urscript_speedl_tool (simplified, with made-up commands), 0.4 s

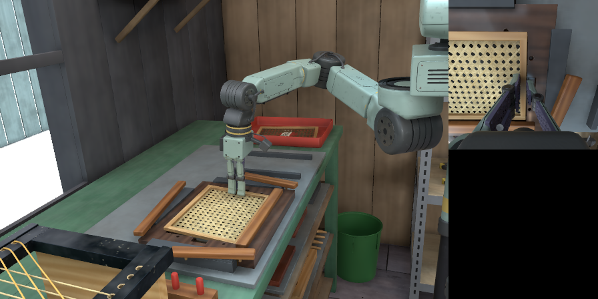R 3 453 1012, -7 100 3, 39 0 92, 11. Base. Camera 505, -2 32 95, 100 8 0

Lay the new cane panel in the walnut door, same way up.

speedl(in_tool([-0.014, 0.000, 0.006, 0.00, -0.07, 0.00]), a=5)
rq_move(254)
set_base([0.000, 0.000, 0.000])
